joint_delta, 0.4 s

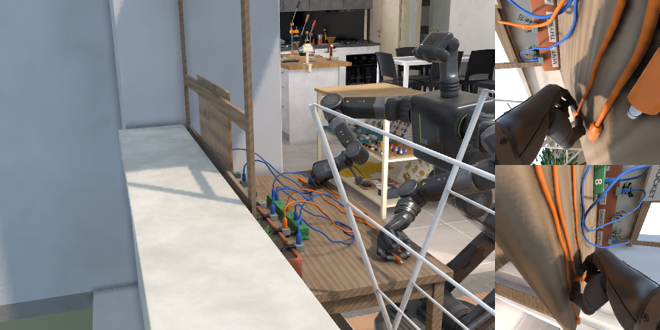R joints 96 48 -124 132 22 -105 71, 411 -306 4, 7 -74 -67, 100 10 0, 2, tips 17 34 107, 18 58 108, 7 44 68, -10 40 61, -21 40 55. L joints 95 67 -119 121 15 -84 54, 459 428 4, 5 75 -66, -100 7 0, 2, tips 19 -36 106, 19 -60 108, 6 -45 63, -10 -43 56, -22 -42 51. Torso joints 218. Base. Camera 1185 1647 685, -23 -93 -27, -97 25 -4

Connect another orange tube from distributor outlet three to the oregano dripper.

R515491503508521491502498t501511494i502489494m500500495r500501496l500501497 L509498508513513484491498t500493496i502509495m500499498r500499500l500499499 T501 B500500500
